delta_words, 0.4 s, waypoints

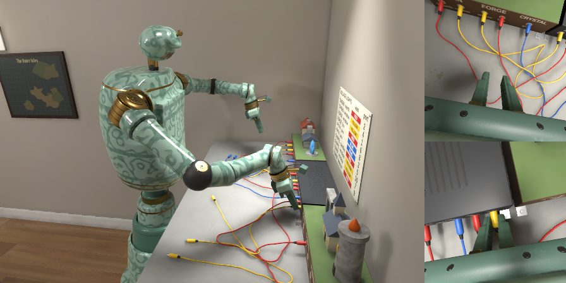R 273 597 873, 42 90 -9, -20 0 -98, 11. L 226 474 1367, 33 94 -7, -21 0 -98, 21. Base. Camera 641, -2 36 93, 100 5 0

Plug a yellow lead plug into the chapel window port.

R left 2 up 1 away 1 open 15 L right 0 B500500500
